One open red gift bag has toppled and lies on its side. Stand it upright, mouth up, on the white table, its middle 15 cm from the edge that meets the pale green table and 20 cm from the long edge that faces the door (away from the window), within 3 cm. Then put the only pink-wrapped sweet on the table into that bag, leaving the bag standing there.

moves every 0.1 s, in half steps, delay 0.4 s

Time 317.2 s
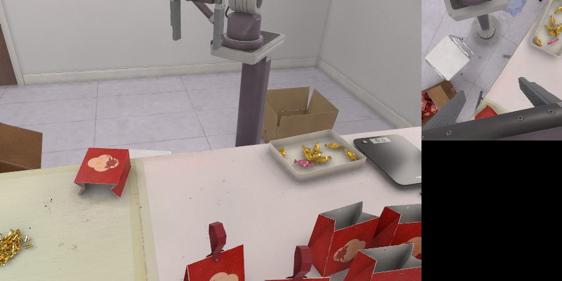C533 R493572476500600500585500447110e524469517

hold
R497502497500506500500
R490508489500514500500
R479516478500528500500
R465522466500546502500
R455530458501560502500
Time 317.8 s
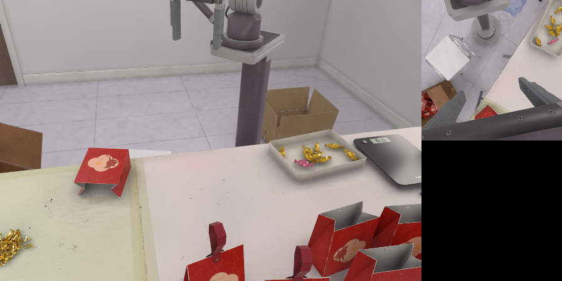C533 R493572476500600500585500447110e524469517

R451534450501568504500
R447536447499572504500
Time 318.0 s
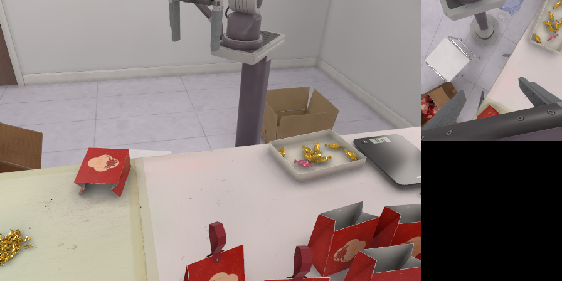C533 R492573475500600500581500442110e523469515

R445536447499572504500
R445536447499572504500
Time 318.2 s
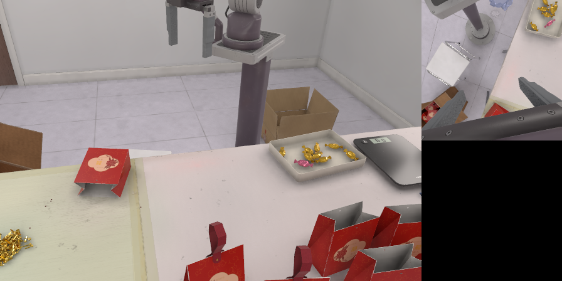C533 R488576471500600500569501428110e520470511

R445538447499574504500
R445538447499574504500
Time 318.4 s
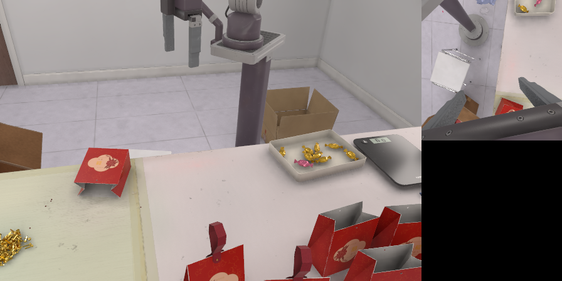C533 R483579466499600502549502413110e517473503

R447536447499572504500
R448536446499572504500
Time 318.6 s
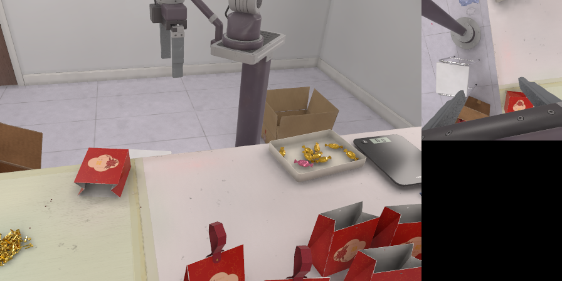C533 R477583460498600502525502403110e513476495

R448536446499572504500
R445536447499574504500
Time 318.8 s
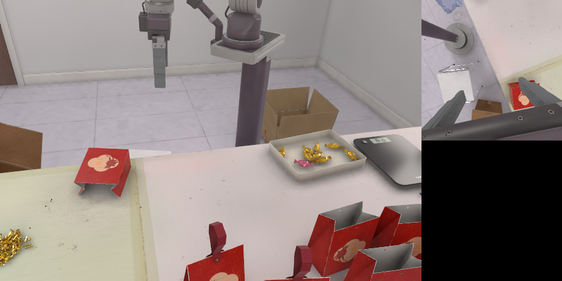C533 R472587455498600503499503400110e510480488

R445536447499574504500
R446538445499572504500
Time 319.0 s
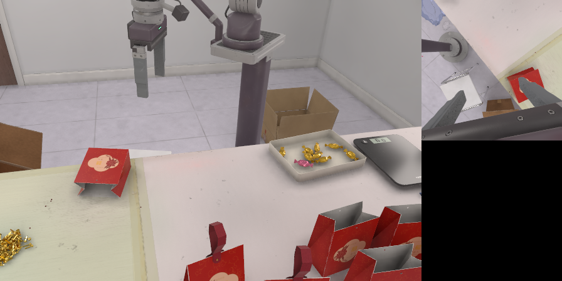C533 R466591450498600504473503404110e507486480

R448538446499572504500
R448538446499574504500
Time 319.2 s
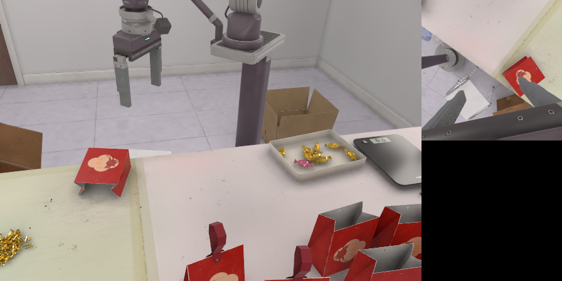C533 R461595444498600505449503414110e504492474

R445536447499574504500
R451540450499566504500
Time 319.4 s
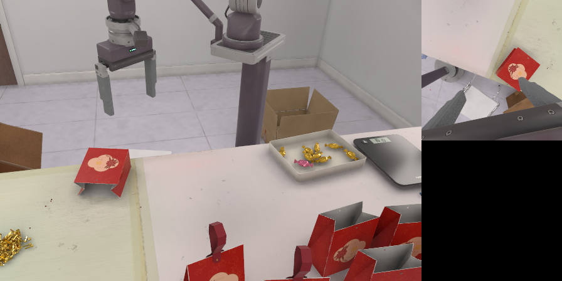C533 R455599439499600506428503430110e501499468

R457544456499558504500
R469550467498544501500
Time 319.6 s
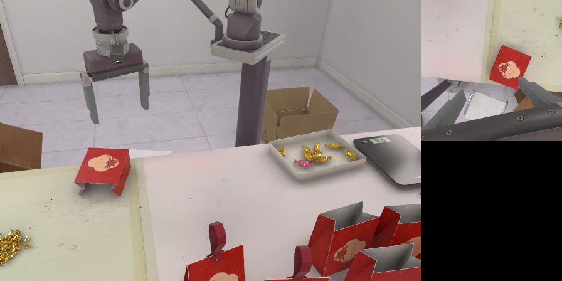C533 R450603434499600507413502451110e497507462

R478554480498528501500
R490548491498512501500
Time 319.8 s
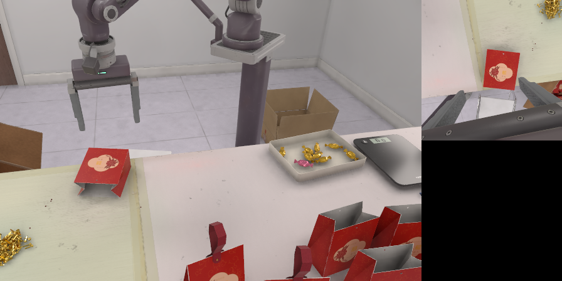C533 R444606428500600507403501475110e493517459

R495534497
R498520500
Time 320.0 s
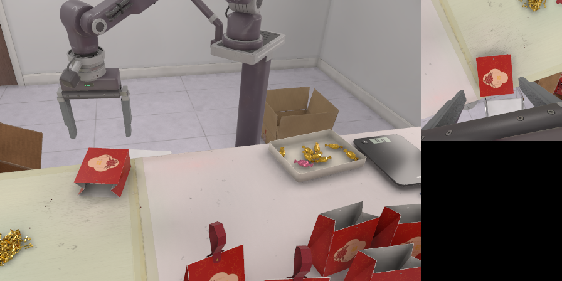C533 R440611424500600507400500494110e489527457

R500508500500500500500
hold
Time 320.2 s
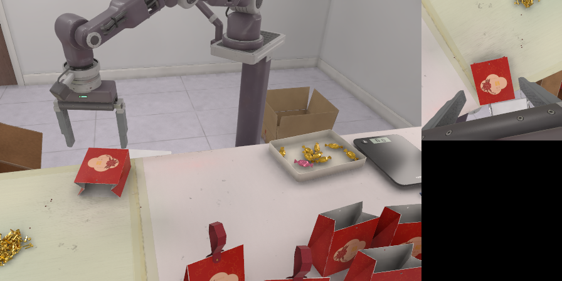C533 R439617423500600507400500502110e486535456

hold
R500500500
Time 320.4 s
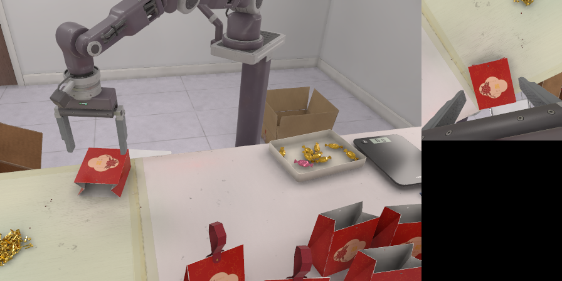C533 R438620423500600507400500503110e485537456

R500506500
R500516500
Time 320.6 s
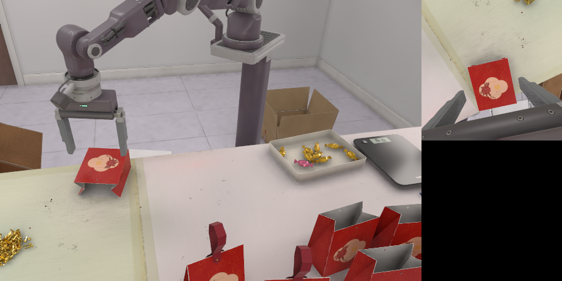C533 R438620423500600507400500503110e485538456

R500530500
R500542500
R500552502
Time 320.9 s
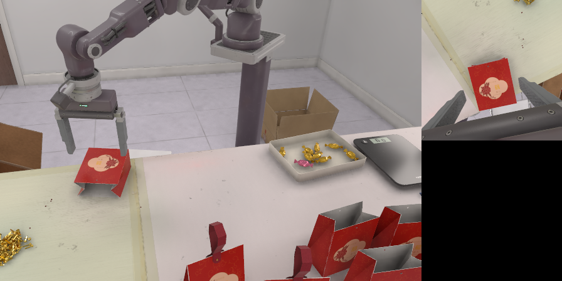C533 R438620423500600507400500503110e485538455

R500558502
R500562502
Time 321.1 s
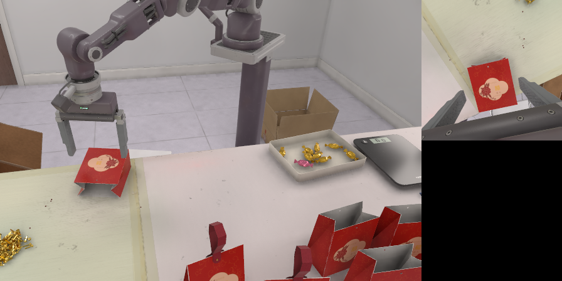C533 R438622423500600507400500503110e485539455

R501560504500500500497
R500548502
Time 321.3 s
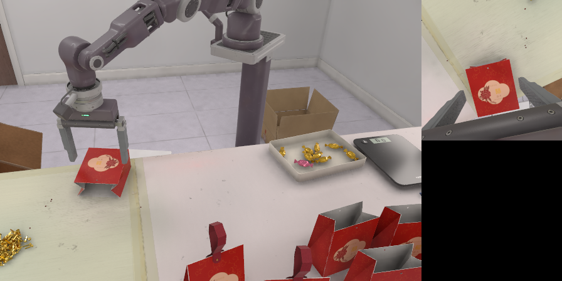C533 R438627423500600507400500503110e485541455

R500530502
R500514500
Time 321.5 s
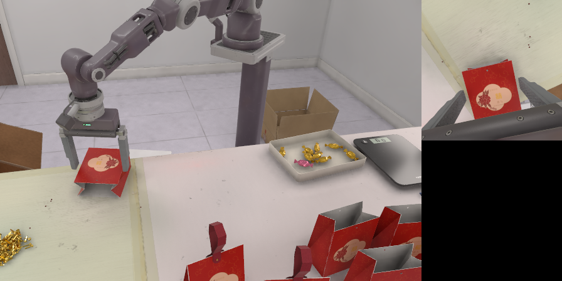C533 R438633423500600507400500503110e484545455

R500504500500500500497
R500500500
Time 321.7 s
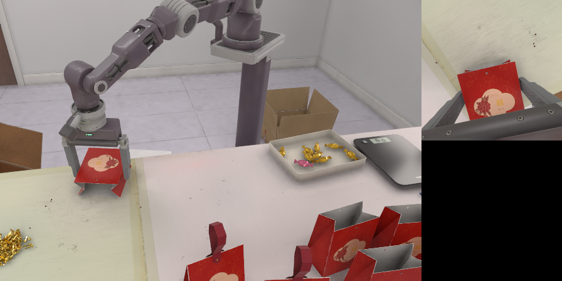C533 R438639424501600507400500503110e484550455

R500500500500500500497
hold
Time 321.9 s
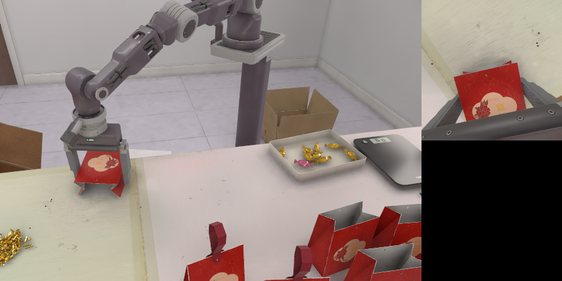C533 R438642424500600507400500503107e483553455

hold
hold
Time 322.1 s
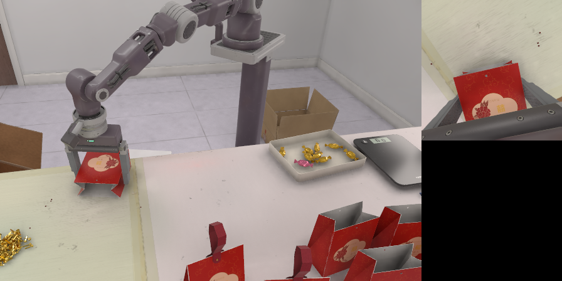C533 R438642424500600507400500503104e483553455

R502492499496500499500
R507482498492498498500
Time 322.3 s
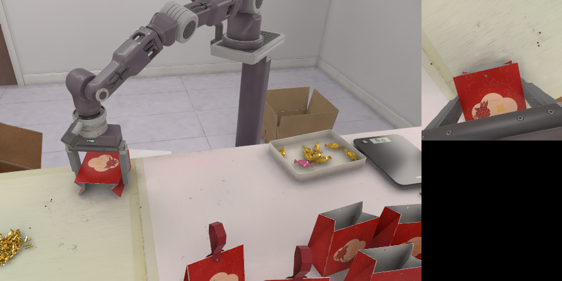C533 R438642424500600507400500503101e483553455

R522470493483494496500
R542460488471490491500
R565452481456486485500
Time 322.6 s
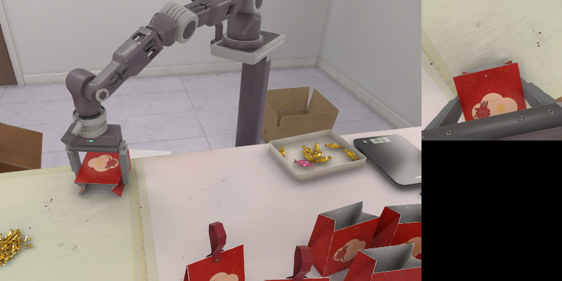C533 R439642424501600507400500503102e483553455

R580450477445482480500
R591454475437478478500
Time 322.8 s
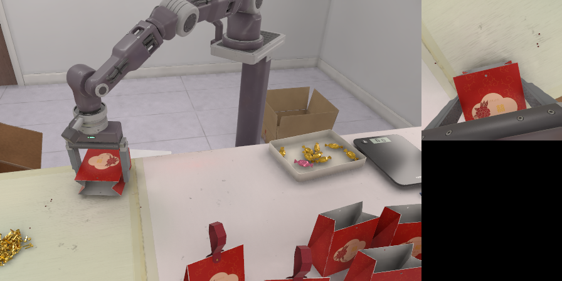C533 R439640423501600503400501502102e484550455

R593458476436478476500
R595462476436478476500
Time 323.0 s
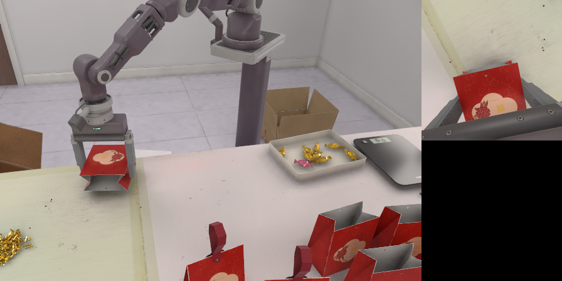C533 R445636422505599491400505497102e485539455

R595466476434476475500
R597474477434476475500
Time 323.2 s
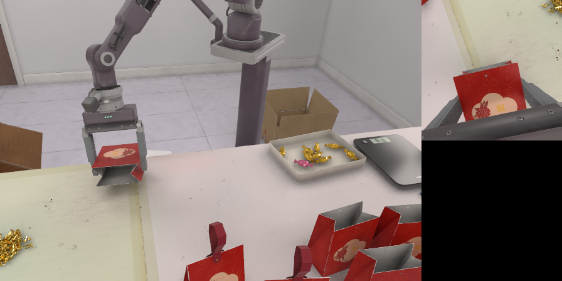C533 R453631419513595471401510489102e483527460

R594480478432478475500
R594488480430478474500
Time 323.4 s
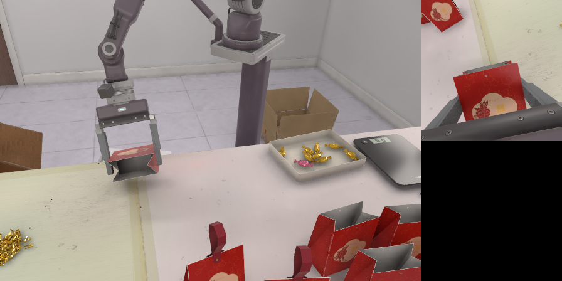C533 R463627417523585452403514479102e475520470

R589494481432478475500
R584504484436478476500
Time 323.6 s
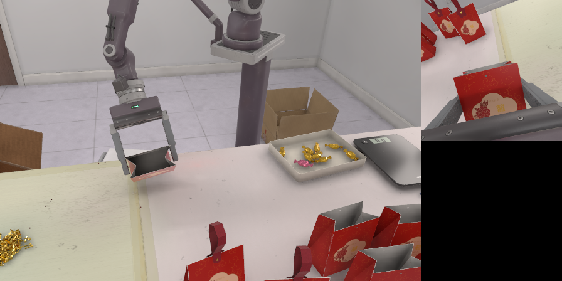C533 R473624414533571437407514467102e464522481

R575512488441482479500
R559520494455486482500
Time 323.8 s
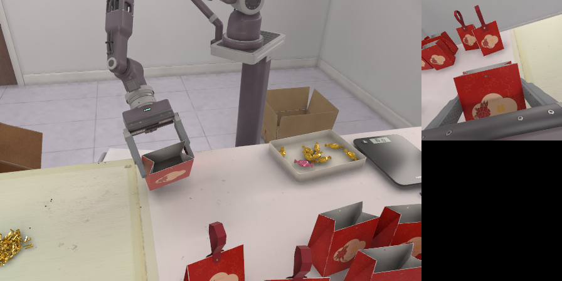C533 R482622412543552426411513457102e454532492

R540522498470490488500
R520520501485494494500
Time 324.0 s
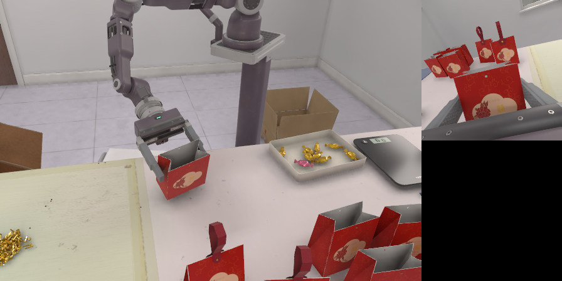C533 R492622410553530420415509447102e449549498

R508514500
hold
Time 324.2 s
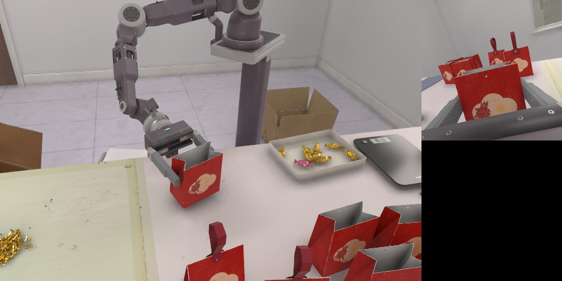C533 R499624409559510420419503441102e449565500

hold
hold
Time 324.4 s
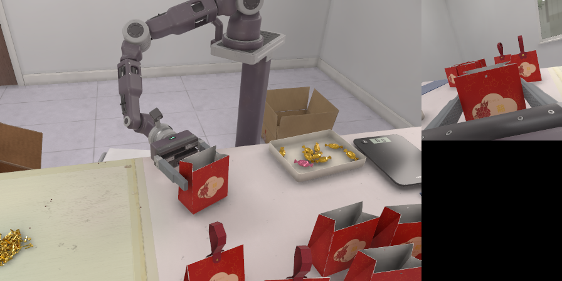C533 R502626409562501421421500438102e452575499

R500500500500500500508
hold
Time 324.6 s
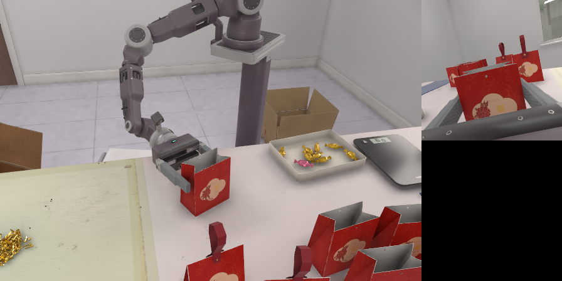C533 R503627409562500422422500438102e453578498

hold
hold
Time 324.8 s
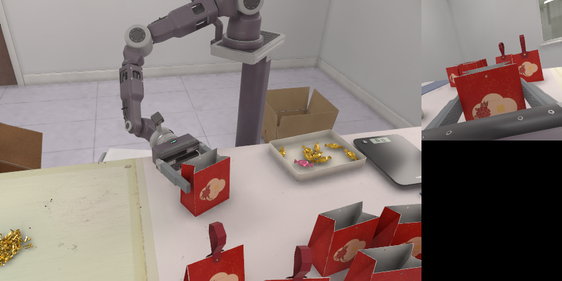C533 R503627409562500422422500438102e453578498

hold
hold
hold
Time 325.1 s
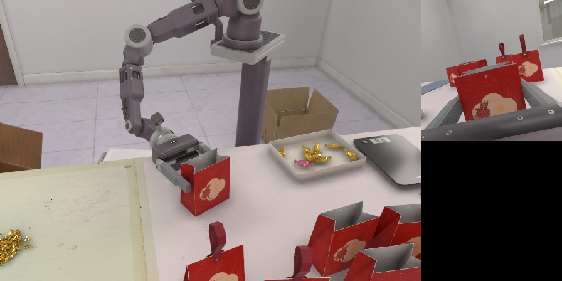C533 R503627409562500422422500438102e453578498

hold
R494500509
R485500519
R473498532e487496534
R465494547e483490543
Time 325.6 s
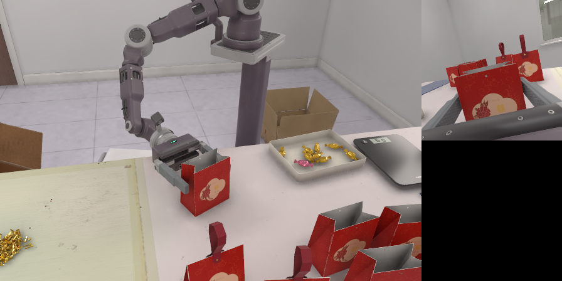C533 R503627409562500422422500438110e453578498

R463492557
R472488563501496504500
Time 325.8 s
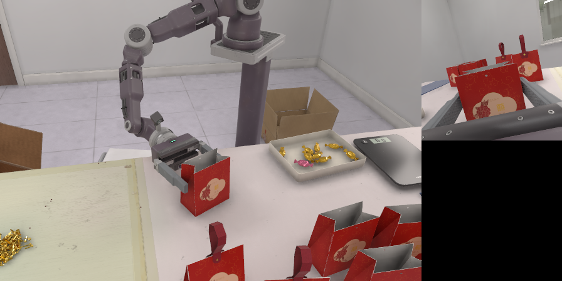C533 R502627410562500422422500438110e453578498

R499480568504492509500
R530474569507486514460
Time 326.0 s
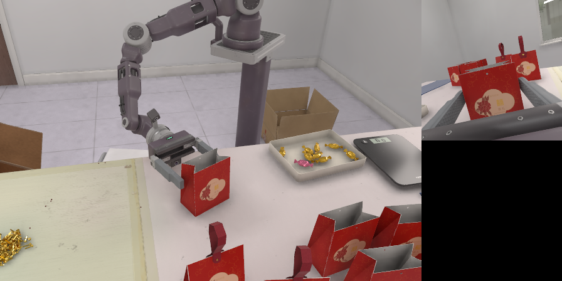C533 R499627414562500422422500438110e452578501

R561468569510480517460
R582464568513476522460
